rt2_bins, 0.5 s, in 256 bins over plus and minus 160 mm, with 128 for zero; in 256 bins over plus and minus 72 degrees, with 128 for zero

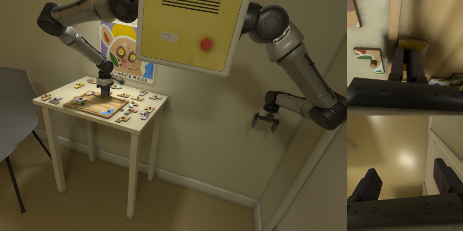R 325 -442 807, 0 0 -100, 0 -100 0, 94. L 321 472 792, 0 0 -100, -100 9 0, 10. Base. Camera -719 -86 1340, 87 11 -49, 21 -97 14

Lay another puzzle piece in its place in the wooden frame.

0 128 128 128 128 128 128 0 131 129 123 128 128 128 186 128 128 128
